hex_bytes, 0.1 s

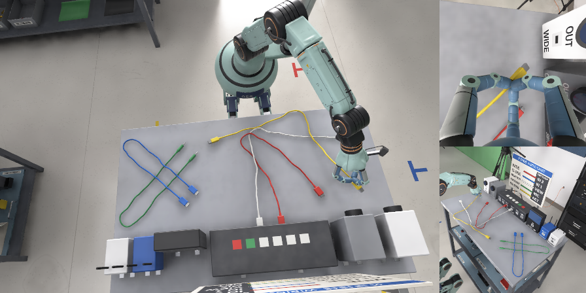R 387 908 242, 26 84 -47, -55 -27 -79, 2, tips 0 -11 132, 5 3 128, -8 6 131. Base. Camera 948, -6 92 39, 100 7 0

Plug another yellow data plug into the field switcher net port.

7858C176C7E27F2834FFF800800800800800800800800800800800800
